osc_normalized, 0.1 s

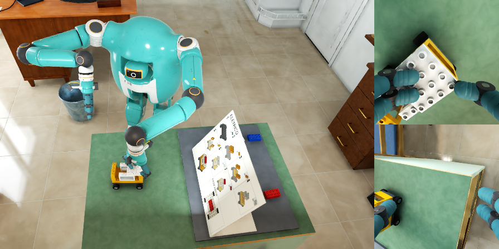R 417 -125 1020, 45 13 -88, -75 -48 -45, 99, tips 0 -59 146, 12 58 147, -12 58 147. L 607 167 951, -1 -2 -100, 48 88 -2, 37, tips 0 28 129, 12 -26 130, -12 -26 130. Base. Camera 1182 430 1964, -65 -9 -75, -22 97 8

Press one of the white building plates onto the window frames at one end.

[0.000, 0.000, 0.000, 0.000, 0.000, 0.000, -0.58, 0.000, 0.000, 0.000, 0.000, 0.000, 0.000, 0.000, 0.000, 0.000, 0.000, -0.001, -0.007, 0.013, -0.003, 0.000, 0.65, 0.000, 0.000, 0.000, 0.000, 0.000, 0.000, 0.000, 0.000, 0.000, 0.000, 0.000, 0.000]
